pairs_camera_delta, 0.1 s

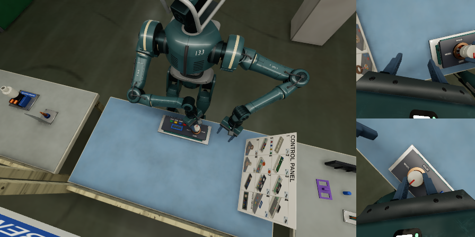R 111 53 1020, 27 63 73, -73 63 -27, 37. L 271 102 976, -20 62 76, -76 -59 28, 68. Base. Camera 1873, -2 -39 -92

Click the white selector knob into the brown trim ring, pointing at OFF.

R: position x=+0 y=+2 z=+4 grip=-7
